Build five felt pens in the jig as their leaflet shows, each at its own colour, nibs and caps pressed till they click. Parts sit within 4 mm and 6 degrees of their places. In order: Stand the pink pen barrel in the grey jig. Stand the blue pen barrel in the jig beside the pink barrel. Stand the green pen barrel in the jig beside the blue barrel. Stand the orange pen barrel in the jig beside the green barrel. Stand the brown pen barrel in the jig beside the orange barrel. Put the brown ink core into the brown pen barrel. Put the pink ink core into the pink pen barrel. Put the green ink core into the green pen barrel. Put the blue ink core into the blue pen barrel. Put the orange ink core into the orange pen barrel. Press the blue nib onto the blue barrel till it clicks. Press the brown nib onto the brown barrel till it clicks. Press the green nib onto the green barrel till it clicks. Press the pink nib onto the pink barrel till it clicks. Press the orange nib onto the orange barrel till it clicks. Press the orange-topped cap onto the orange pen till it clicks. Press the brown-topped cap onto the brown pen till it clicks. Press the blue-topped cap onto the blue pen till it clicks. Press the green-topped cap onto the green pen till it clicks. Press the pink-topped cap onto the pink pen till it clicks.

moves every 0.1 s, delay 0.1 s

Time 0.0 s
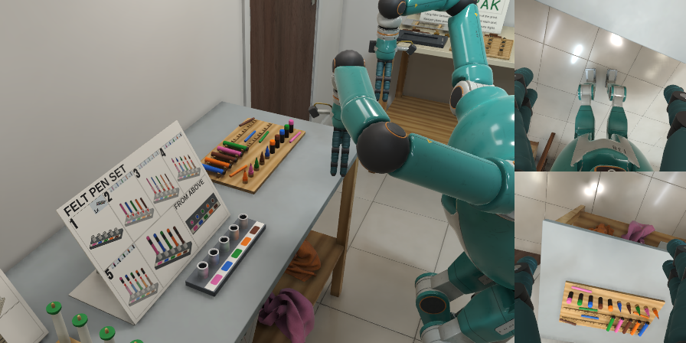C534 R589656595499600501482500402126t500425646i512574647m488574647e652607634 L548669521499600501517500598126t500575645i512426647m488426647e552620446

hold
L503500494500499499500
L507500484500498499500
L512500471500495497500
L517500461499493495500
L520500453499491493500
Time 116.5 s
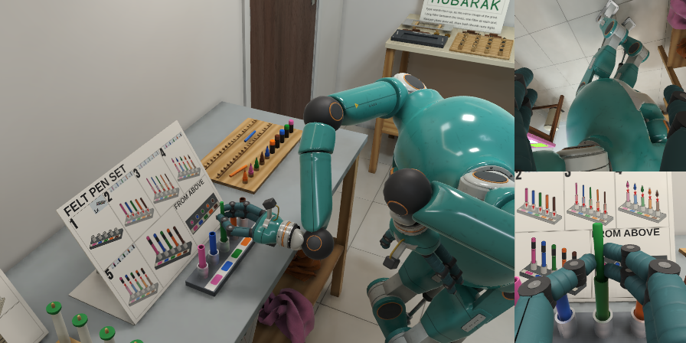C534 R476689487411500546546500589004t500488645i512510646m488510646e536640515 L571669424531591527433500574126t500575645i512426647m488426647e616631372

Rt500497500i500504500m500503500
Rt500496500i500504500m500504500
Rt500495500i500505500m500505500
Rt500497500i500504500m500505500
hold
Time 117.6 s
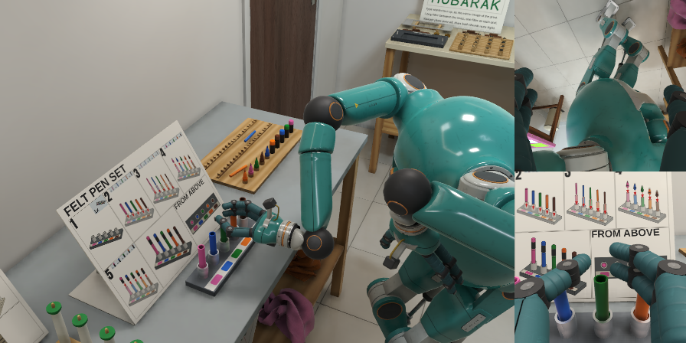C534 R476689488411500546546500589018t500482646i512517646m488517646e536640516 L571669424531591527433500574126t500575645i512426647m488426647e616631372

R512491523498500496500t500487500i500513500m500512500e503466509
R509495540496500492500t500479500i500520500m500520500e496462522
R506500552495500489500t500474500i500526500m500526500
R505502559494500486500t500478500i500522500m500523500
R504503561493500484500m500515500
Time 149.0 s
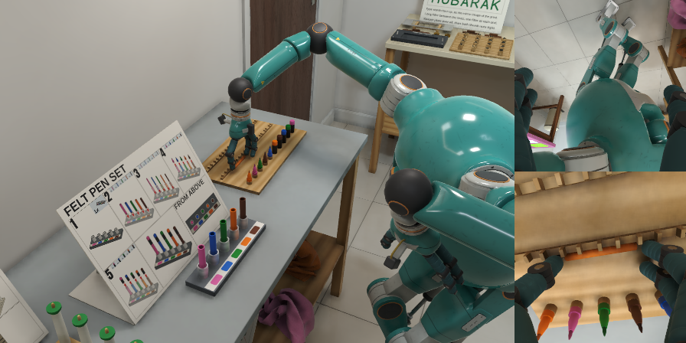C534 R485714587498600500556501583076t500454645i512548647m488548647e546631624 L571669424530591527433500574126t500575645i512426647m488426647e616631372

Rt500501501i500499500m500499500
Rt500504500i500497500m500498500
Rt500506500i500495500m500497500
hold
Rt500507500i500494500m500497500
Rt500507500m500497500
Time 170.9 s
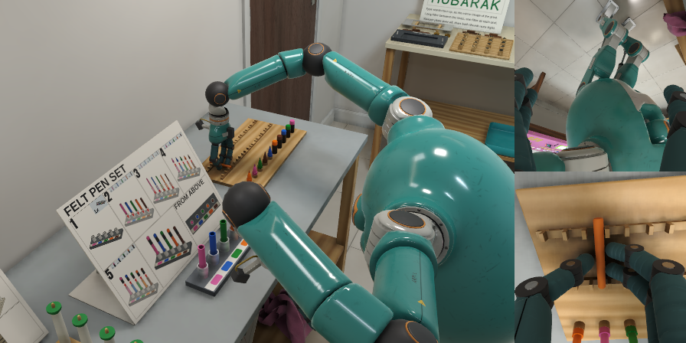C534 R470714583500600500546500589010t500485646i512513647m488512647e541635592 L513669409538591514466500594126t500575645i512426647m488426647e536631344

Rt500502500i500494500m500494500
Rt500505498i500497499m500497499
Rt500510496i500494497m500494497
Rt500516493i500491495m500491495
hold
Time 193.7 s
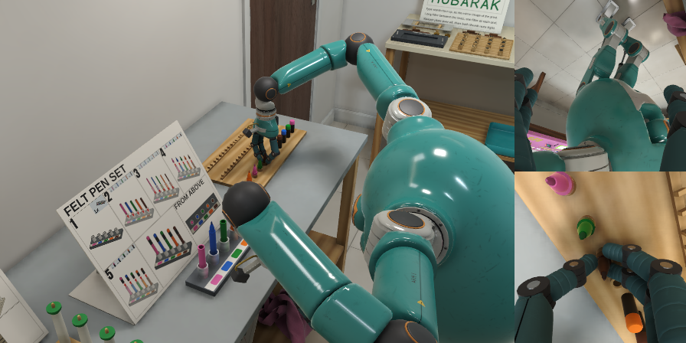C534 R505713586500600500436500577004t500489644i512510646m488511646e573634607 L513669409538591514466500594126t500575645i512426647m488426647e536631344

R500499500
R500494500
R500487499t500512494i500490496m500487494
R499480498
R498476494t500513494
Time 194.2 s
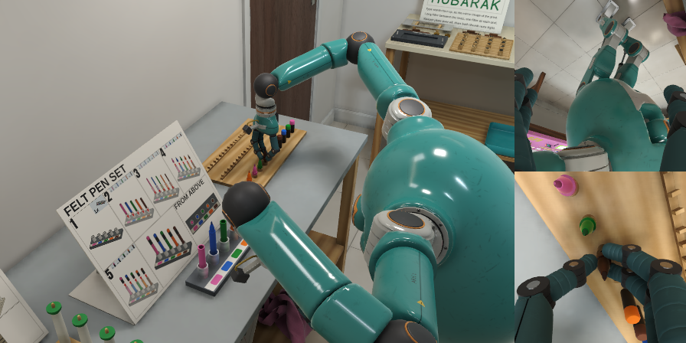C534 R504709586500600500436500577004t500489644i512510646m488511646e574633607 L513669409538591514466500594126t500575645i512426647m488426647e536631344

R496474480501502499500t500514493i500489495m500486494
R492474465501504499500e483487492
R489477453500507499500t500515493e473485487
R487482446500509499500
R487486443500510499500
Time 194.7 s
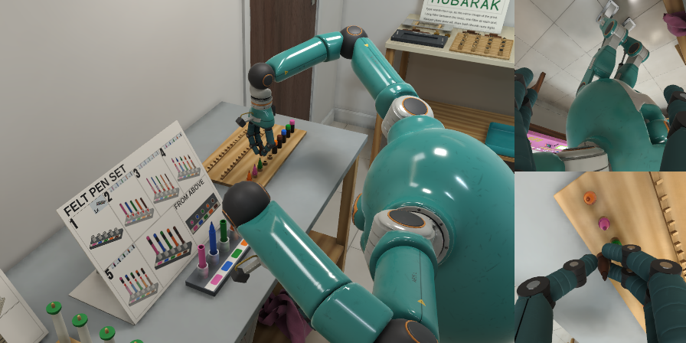C534 R500695569501600500442500582004t500489644i512510645m488510646e567627603 L513669409538591514466500594126t500575645i512426647m488426647e536631344

R487486442500510500500
R487487441500510499500e461487471
R486487441500510499500e461485466
R486488442500510499500e463488464
R487488443500510500500e467488462
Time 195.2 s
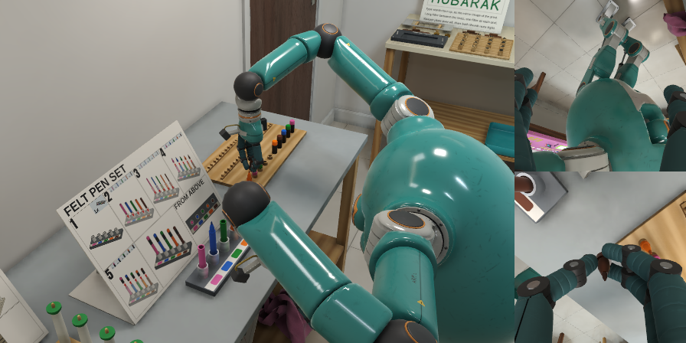C534 R492688536502600501459500591004t500489644i512510645m488510646e546621589 L513669409538591514466500594126t500575645i512426647m488426647e536631344

R488491449500508500500
R490493456500506500500
R493499467
R495503479500502500500
R497504490
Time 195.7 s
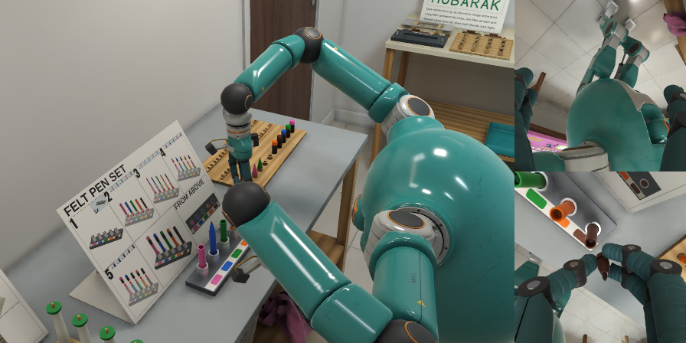C534 R486685513503600501469500595004t500489644i512510645m488510646e531617571 L513669409538591514466500594126t500575645i512426647m488426647e536631344

hold
R500500500499500501500
hold
hold
R501504497501500501500
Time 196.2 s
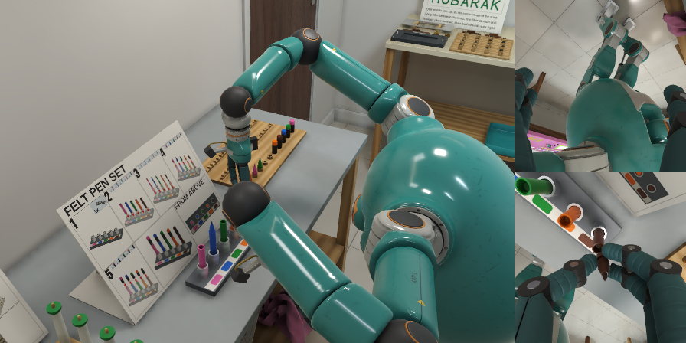C534 R486685511502600500470500595004t500489644i512510645m488510646e529618569 L513669409538591514466500594126t500575645i512426647m488426647e536631344

R502508495
R502509496501500501500m500485493
R501509499
R500507500
R500506500t500517491i500487494m500483492
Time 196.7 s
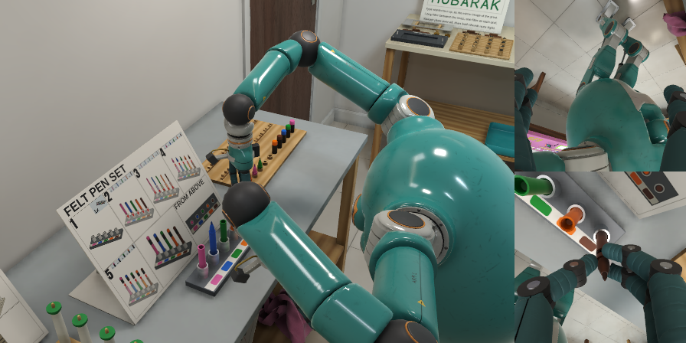C534 R486689510501600502470498595004t500489644i512510645m488510646e528619568 L513669409538591514466500594126t500575645i512426647m488426647e536631344

R500505500t500519490i500485494m500481491
R500505500t500520489i500484493m500480490
R500506500
R500508500i500485493
R500509500
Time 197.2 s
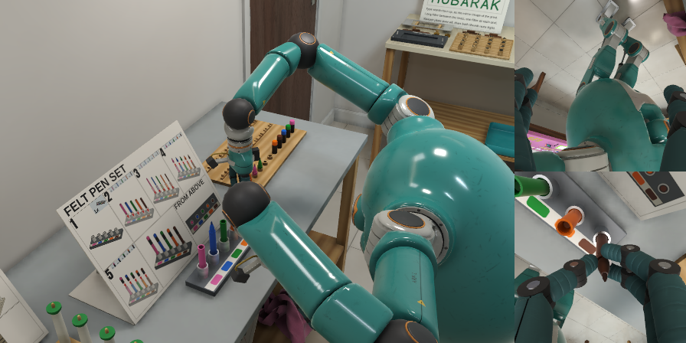C534 R486692510501600502470498596002t500490644i512509645m488510646e527620569 L513669409538591514466500594126t500575645i512426647m488426647e536631344

R500511501
R500512501
R501510501t500520489i500485493m500481492e499501499
R501505501
R500499501
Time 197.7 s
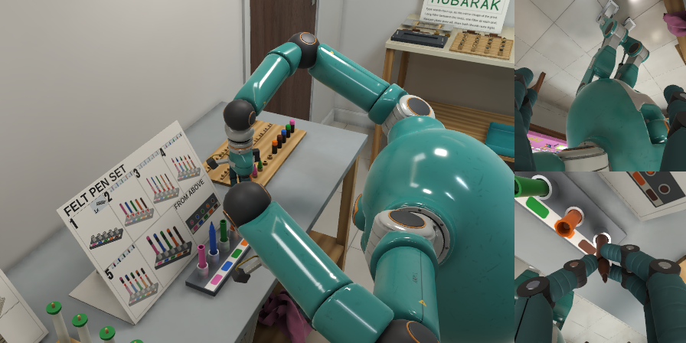C534 R486692510500600502470498596002t500490643i512508645m488510646e527620568 L513669409538591514466500594126t500575645i512426647m488426647e536631344

R500496500
R500493500
R500494500
hold
hold
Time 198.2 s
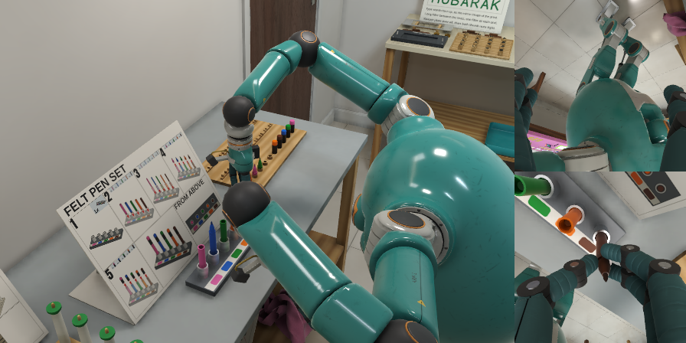C534 R486690510501600502470498595002t500490643i512509645m488510646e528619568 L513669409538591514466500594126t500575645i512426647m488426647e536631344

R500502500
R500504500t500515493i500488495m500485494
Rt500505498i500496498m500495498
Rt500499500i500501500m500501500
Rt500498500i500502500m500502500
Rt500497500i500503500m500503500
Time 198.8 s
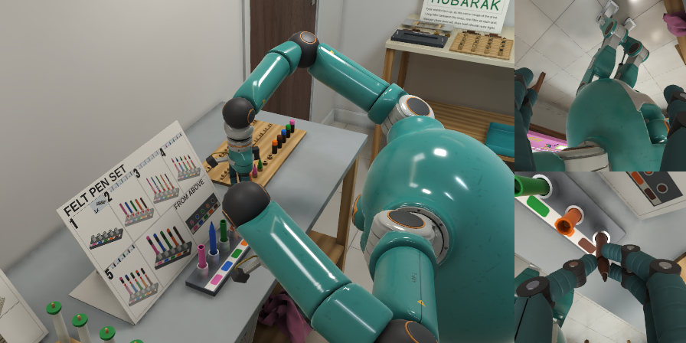C534 R486691510501600502470498595005t500488644i512510646m488511647e528619568 L513669409538591514466500594126t500575645i512426647m488426647e536631344

Rt500497500i500504500m500504500
R500501500t500490500i500511500m500511499
Rt500491501i500511501m500510500
Rt500494501i500508501m500507500
Rt500498501i500503501m500502501
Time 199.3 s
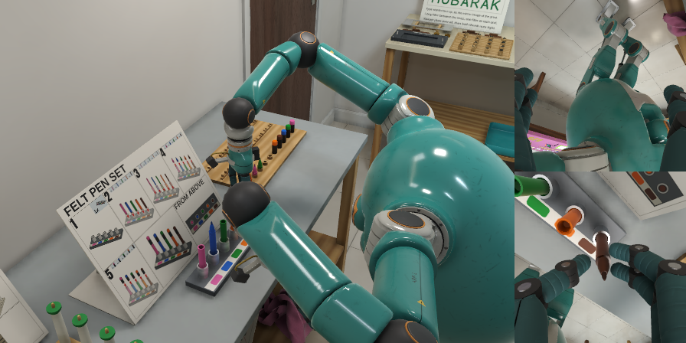C534 R486691510501600502470498595023t500480644i512519646m488520646e528619568 L513669409538591514466500594126t500575645i512426647m488426647e536631344

R500498500
R500490500t500499500
R500481504500499500500m500499500
R503479516500498500500
R505483531500497500500
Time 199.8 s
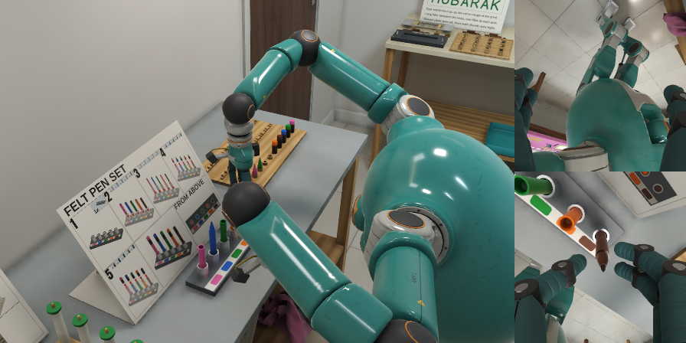C534 R486687510501600502470498595028t500477645i512522647m488522647e529618569 L513669409538591514466500594126t500575645i512426647m488426647e536631344

R508494544500494500500e524500532
R510505552499492500500e528505536
R510512555499490500500e530510537
R510515555500489500500e531513535
R510516554500489500500e531514531
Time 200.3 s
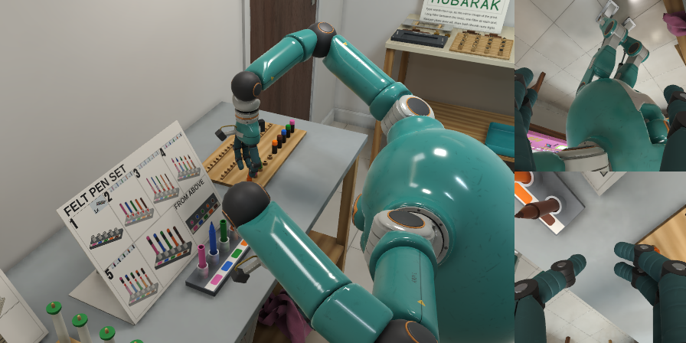C534 R491685534500600501458499591028t500477645i512522647m488522647e543619586 L513669409538591514466500594126t500575645i512426647m488426647e536631344

R510516554499489500500e532513527
R509515553499489500500
R509514552500490500500
R508514547500492500500
R507514539500494500500
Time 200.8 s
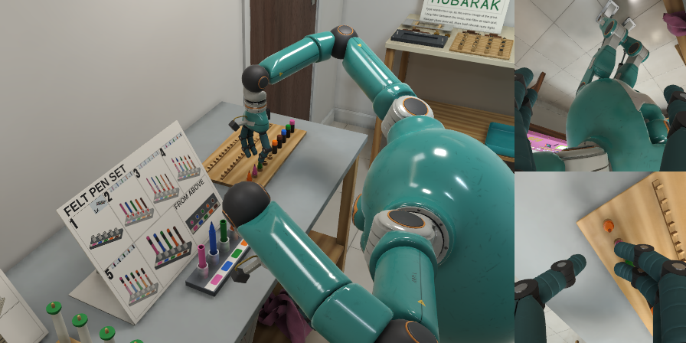C534 R497694564500600500441500580028t500477645i512522647m488522647e561627601 L513669409538591514466500594126t500575645i512426647m488426647e536631344

R505514527
R503513517500498500500
R501508508
hold
hold
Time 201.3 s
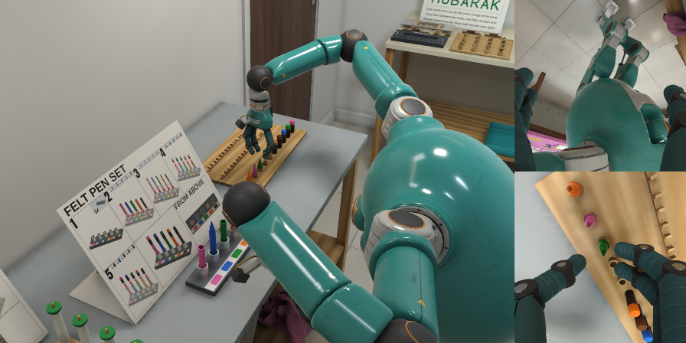C534 R500701577500600499435501576028t500477645i512522647m488522647e568630605 L513669409538591514466500594126t500575645i512426647m488426647e536631344

hold
R501507500
R501515501501501500500
R501520501e497503500
R501521500e497503500
R501518500e497504500
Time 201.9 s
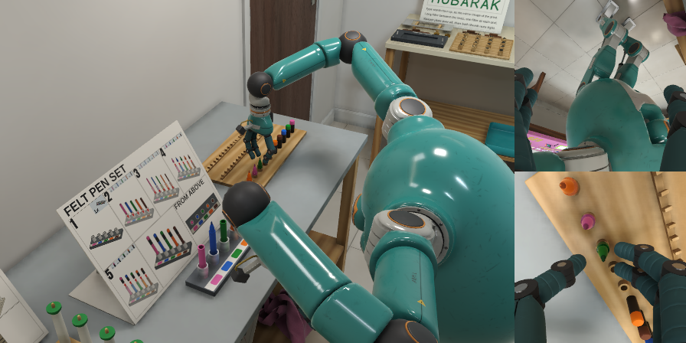C534 R500706578500600501436500577028t500477645i512522647m488522647e567632605 L513669409538591514466500594126t500575645i512426647m488426647e536631344

R501515500
R500508500
hold
hold
Rt500503501i500495500m500495500
Rt500504501m500494500
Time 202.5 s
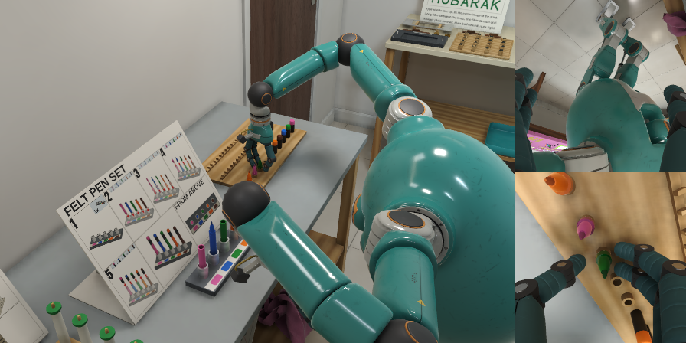C534 R500712578500600501436500577028t500477645i512522647m488522647e566633605 L513669409538591514466500594126t500575645i512426647m488426647e536631344

Rt500504500i500494500m500494500
Rt500506500i500494500m500494500
Rt500506500i500494500m500494500
Rt500505500i500494500m500494500
Rt500506500
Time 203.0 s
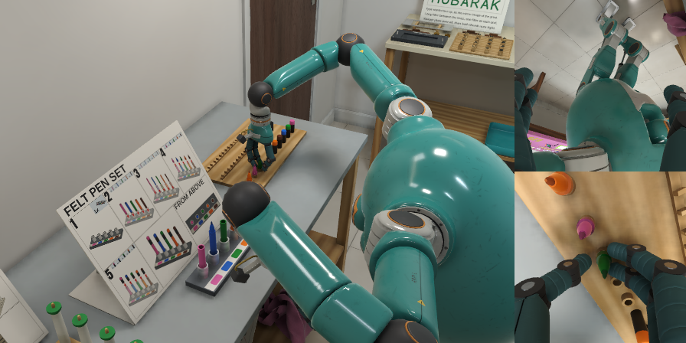C534 R500712578500600501436500577013t500484646i512514647m488514647e566633605 L513669409538591514466500594126t500575645i512426647m488426647e536631344

Rt500504498i500497498m500496498
Rt500508496i500494497m500493497
Rm500493496
Rt500509496i500493497m500493497
Rt500511495i500490496m500490496
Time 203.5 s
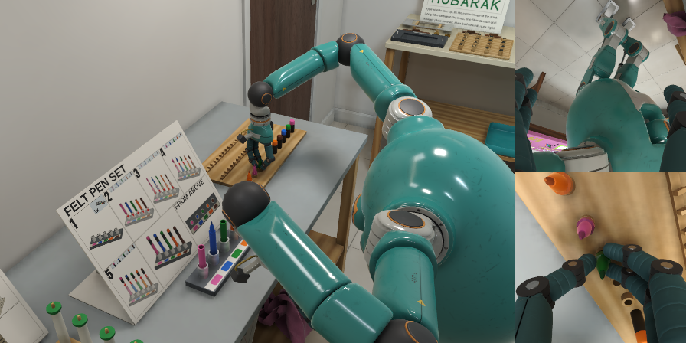C534 R500712578500600501436500577006t500488645i512511646m488511646e566633605 L513669409538591514466500594126t500575645i512426647m488426647e536631344

Rt500513493i500489495m500489495
Rt500514493m500488495
Rt500514493i500488495
Rt500514494m500487495
hold
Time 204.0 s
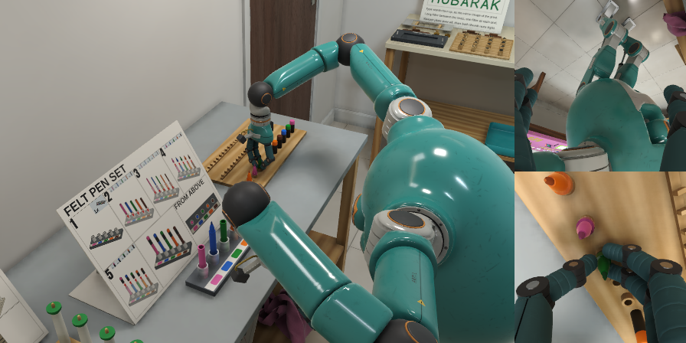C534 R500712578500600501436500577004t500489644i512510646m488510646e566633605 L513669409538591514466500594126t500575645i512426647m488426647e536631344

R500499499
R500494499
R500487500
R500480500
R500473499
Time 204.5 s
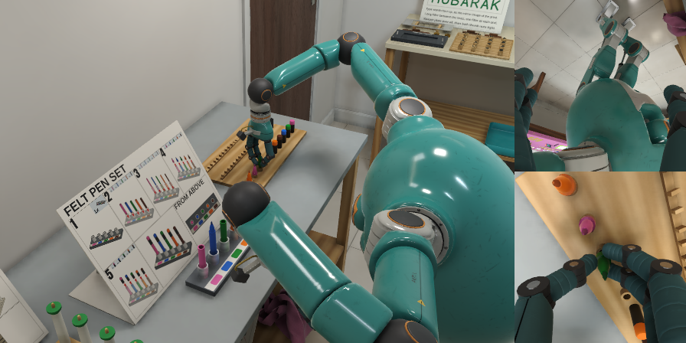C534 R500709577500600500436500577004t500489644i512510646m488510646e567632605 L513669409538591514466500594126t500575645i512426647m488426647e536631344

R498464494500502500500t500512494i500489496m500488495
R496459486500504500500
R491461470501508500500e484482488
R488468456501511499500
R486477447500513499500
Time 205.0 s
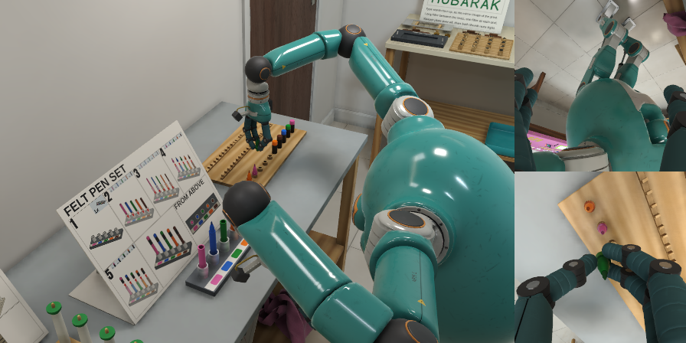C534 R497689568499600501443499582004t500489644i512510646m488510646e565626602 L513669409538591514466500594126t500575645i512426647m488426647e536631344

R485486444500515500500
R484490442500516500500e462486470
R484492441500517500500e462486465
R484492441501517500500e464487462
R485492441501517500500e466489459
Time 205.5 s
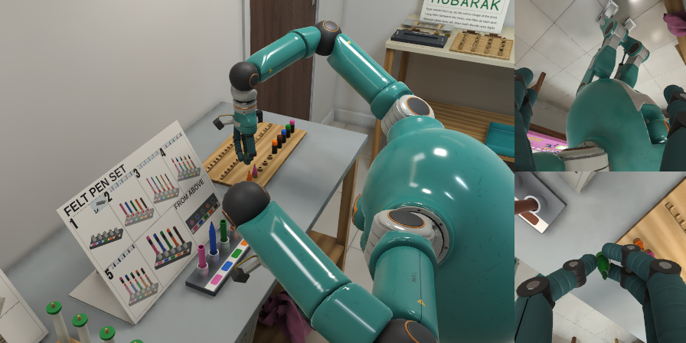C534 R488682536501600501469499595004t500489644i512510646m488510646e545619588 L513669409538591514466501594126t500575645i512426647m488426647e536631344

R484491442500517501500e469490456
R484492442500516500500e472492454
R484494442500514500500e474494450
R485497442500513501500
R487504449500511501500
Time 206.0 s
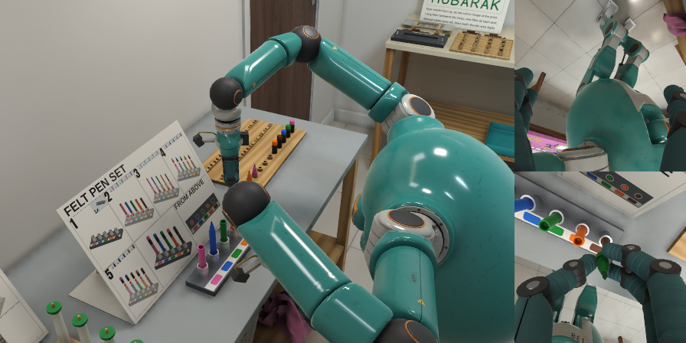C534 R479678504501600502499498600004t500489644i512510646m488510646e527613562 L513669409538591514466501594126t500575645i512426647m488426647e536631344

R489510459500507501500
R493518476499504500500
R497521491499502500500
R499513499
R501505500
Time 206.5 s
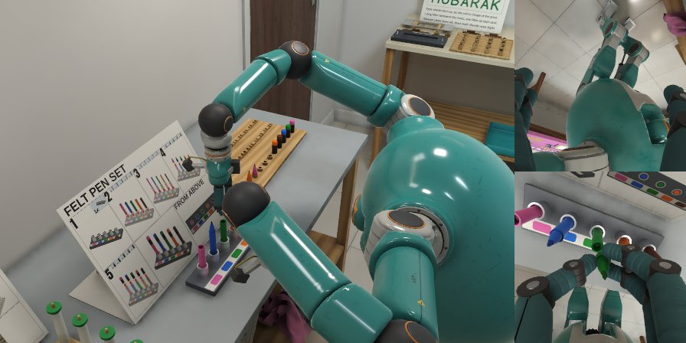C534 R475685489501600502509498600004t500489644i512510646m488510646e520618546 L513669409538591514466500594126t500575645i512426647m488426647e536631344

hold
hold
R499503498501500501500
R498507496502500502500
R499508496
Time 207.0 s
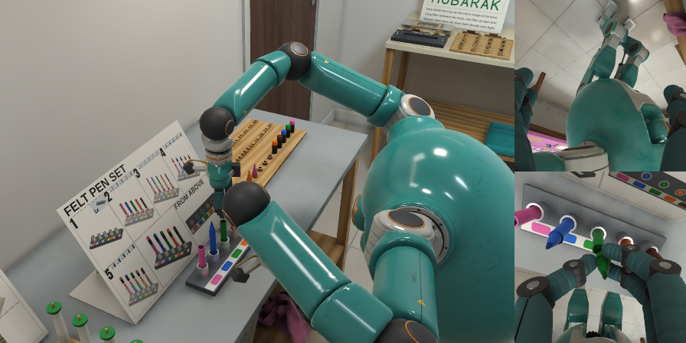C534 R475686488500600503509497600004t500489644i512510646m488510646e519618546 L513669409538591514466500594126t500575645i512426647m488426647e536631344

R500508499
R500507500
R500506500t500515493i500487494m500486493
R500505500t500520490i500483492m500482491
R500505500t500521489
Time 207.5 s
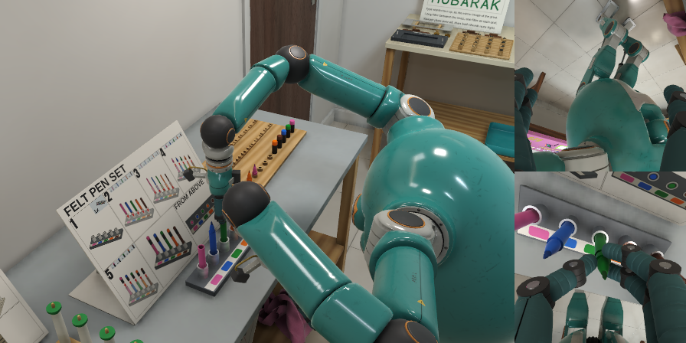C534 R474690488499600504509497600004t500489644i512510646m488509646e518620545 L513669409538591514466500594126t500575645i512426647m488426647e536631344

R500506500i500483492m500482491
R500508500
R500510500
R500512501e499502499
R500512501
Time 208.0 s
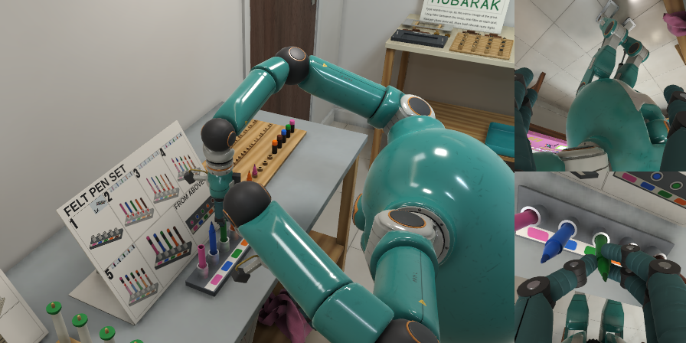C534 R474692488499600503509497600002t500490644i512509645m488509646e518621545 L513669409538591514466500594126t500575645i512426647m488426647e536631344

R500510501t500521489m500482492
R500505501
R500500501
R500496501
R500493501
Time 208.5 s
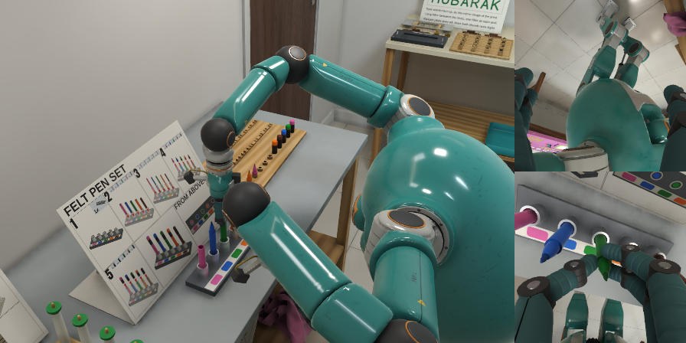C534 R474692488499600504509496600002t500490644i512509646m488510646e518620544 L513669409538591514466500594126t500575645i512426647m488426647e536631344

R500494500
hold
hold
R500502500
R500504500t500516492i500487494m500486494
Rt500506498i500495498m500495498
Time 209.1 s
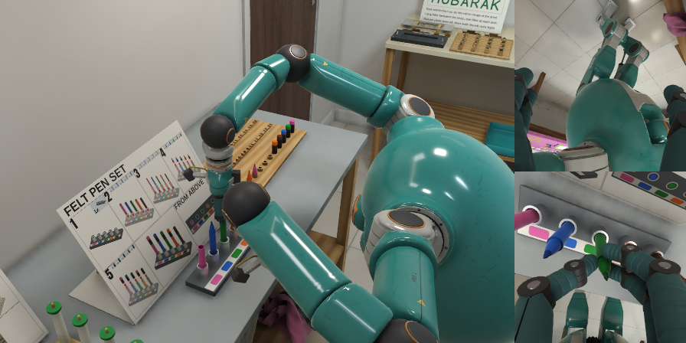C534 R474690488499600504509497600002t500490644i512509646m488510646e518619545 L513669409538591514466500594126t500575645i512426647m488426647e536631344

Rt500499500i500501500m500501500
Rt500498500i500502500m500502500
Rt500497500i500503500m500503500
Rt500496500i500504500m500504500
Rt500490500i500510500m500511500
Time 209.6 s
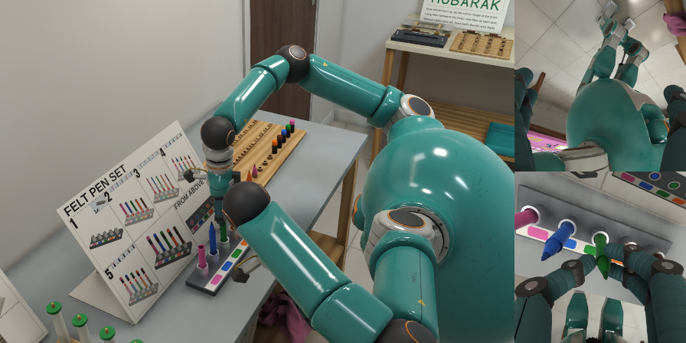C534 R474691488499600504509497600008t500487644i512512646m488512646e518620545 L513669409538591514466500594126t500575645i512426647m488426647e536631344

Rt500491501i500510500
Rt500494501i500507500m500507500
Rm500502500
R500499500
R500490500
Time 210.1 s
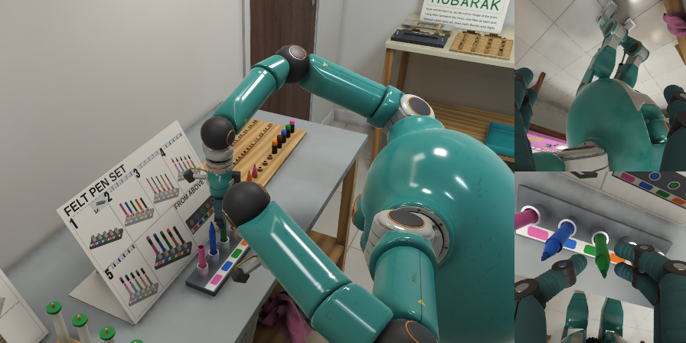C534 R474691488499600504509497600027t500478645i512522646m488522646e518620545 L513669409538591514466500594126t500575645i512426647m488426647e536631344

R500480502
R502473510500498500500i500499500
R504471520500495500500
R508479536500492500500
R512490549499489499500e519493544
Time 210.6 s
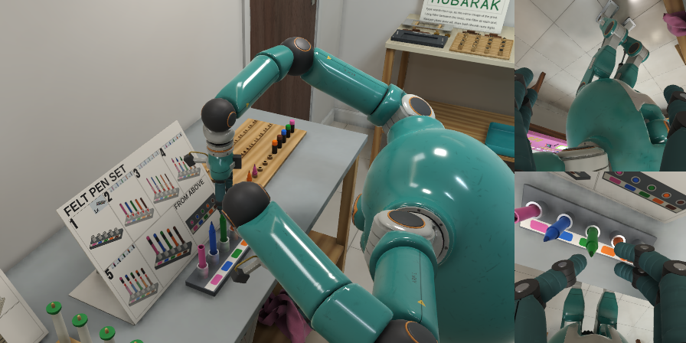C534 R475680492499600503505497600027t500477645i512522646m488522646e521615549 L513669409538591514466500594126t500575645i512426647m488426647e536631344

R513499554499487499500
R513504555499485499500
R513507555500483499500
R513508555500483500500
R513508554499483500500e530509540
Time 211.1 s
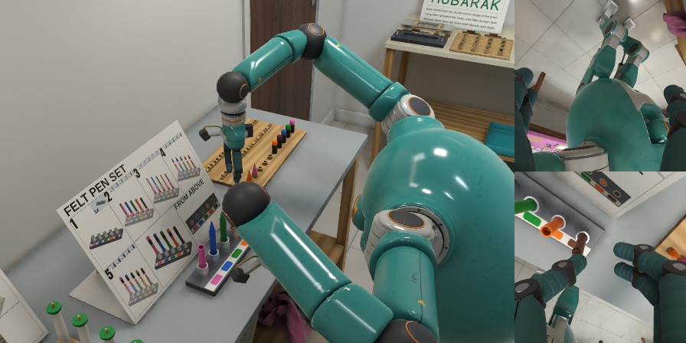C534 R483679521499600502479498598027t500477645i512521646m488522646e534616574 L513669409538591514466500594126t500575645i512426647m488426647e536631344

R513508555499482499500e531509536
R513508555500483499500e532511533
R513509554500484499500e532511529
R513514552500485499500e531513526
R511518548500487499500e528514522
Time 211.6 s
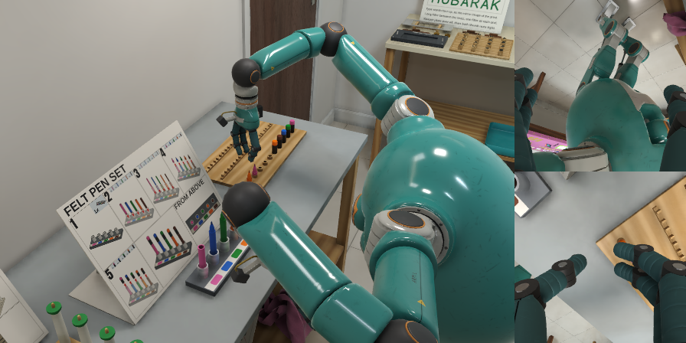C534 R491684551499600500449499586027t500477645i512521646m488522646e552622594 L513669409538591514466500594126t500575645i512426647m488426647e536631344

R509525538500490499500e520512515
R506529525500493500500
R503527512500496500500
R501522504
R500513500
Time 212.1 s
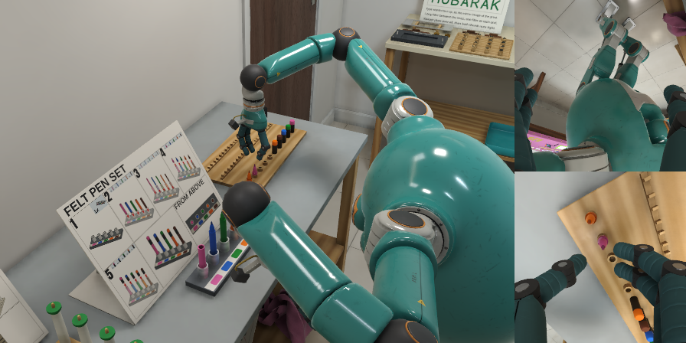C534 R495697569500600500436500577027t500477645i512521646m488522646e561628601 L513669409538591514466500594126t500575645i512426647m488426647e536631344

hold
hold
hold
R500507500
R501515500
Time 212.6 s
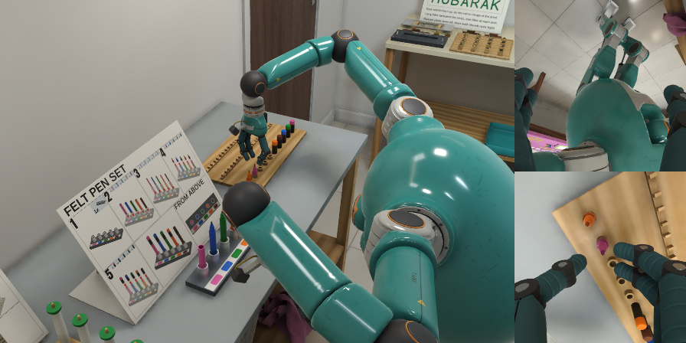C534 R495701569500600500436500576027t500477645i512521646m488522646e561629602 L513669409538591514466500594126t500575645i512426647m488426647e536631344

R501520500
R501521500500501501500
R501519500
R501515500500500500500
R500508500
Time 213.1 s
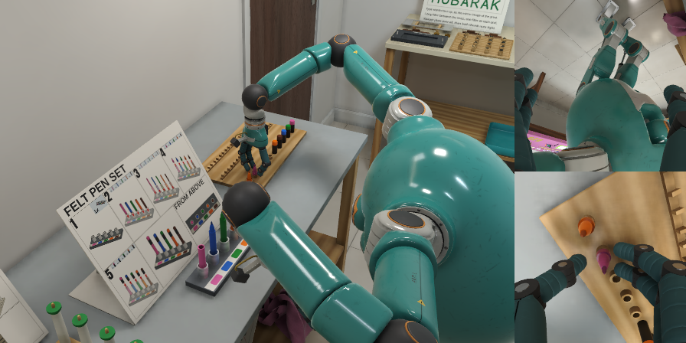C534 R496711569500600500436500577027t500477645i512521646m488522646e560633602 L513669409538591514466500594126t500575645i512426647m488426647e536631344

hold
hold
Rt500505500i500496500m500495500
hold
Rt500505500
Rt500505500i500496500m500495500
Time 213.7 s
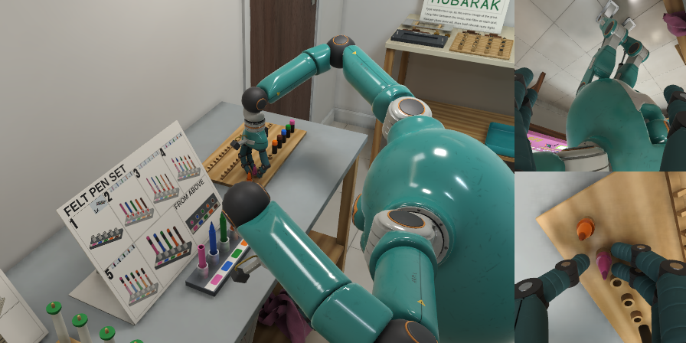C534 R496712569500600500436500577020t500481645i512518646m488518646e559634602 L513669409538591514466500594126t500575645i512426647m488426647e536631344

Rt500505500i500496500m500495500
Rt500505500i500496500
Rt500504500i500496500m500495500
Rt500503500i500496500m500496500
Rt500499500i500496500m500500499
